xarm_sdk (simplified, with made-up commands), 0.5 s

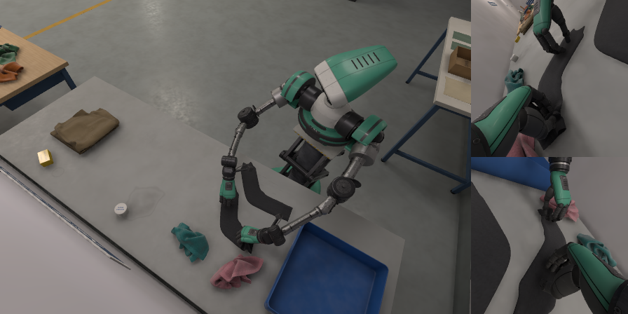R 622 -62 20, 0 1 -100, 67 74 1, 22, tips 16 28 124, 21 65 125, 4 65 125, -13 63 121, -28 65 109. L 694 139 15, 13 5 -99, -36 93 0, 8, tips 16 -40 121, 20 -61 123, 4 -66 124, -12 -63 121, -28 -65 109. Base. Camera 991 308 1161, -41 -40 -82, -75 66 5
right.set_servo_cartesian([621.9, -62.2, 20.3, 179.7, -0.1, 138.0])
right.set_gripper_position(199)
right.move_thumb(15.6, 27.6, 124.4)
right.move_index(21.0, 64.9, 125.1)
right.move_middle(4.1, 65.2, 125.1)
right.move_ring(-12.7, 63.3, 121.5)
right.move_little(-27.6, 65.5, 109.4)
left.set_servo_cartesian([694.0, 139.5, 15.1, -180.0, 8.0, -159.1])
left.set_gripper_position(73)
left.move_thumb(16.1, -40.0, 121.0)
left.move_index(20.4, -61.1, 123.3)
left.move_middle(3.9, -65.5, 124.1)
left.move_ring(-12.1, -63.4, 121.3)
left.move_little(-27.5, -65.5, 109.5)
base.move(0.0, 0.0, 0.0)

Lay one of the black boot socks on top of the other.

right.set_servo_cartesian([625.0, -58.7, 20.1, 179.6, -0.1, 138.0])
right.set_gripper_position(61)
right.move_thumb(14.8, 36.0, 124.3)
right.move_index(21.0, 57.1, 125.1)
right.move_middle(4.1, 57.2, 125.1)
right.move_ring(-12.7, 56.8, 121.5)
right.move_little(-27.6, 59.4, 109.4)
left.set_servo_cartesian([695.9, 134.6, 14.6, -180.0, 8.0, -159.1])
left.set_gripper_position(18)
left.move_thumb(15.9, -44.0, 120.4)
left.move_index(20.4, -58.5, 123.4)
left.move_middle(3.9, -62.4, 124.1)
left.move_ring(-12.1, -61.2, 121.3)
left.move_little(-27.5, -63.4, 109.5)
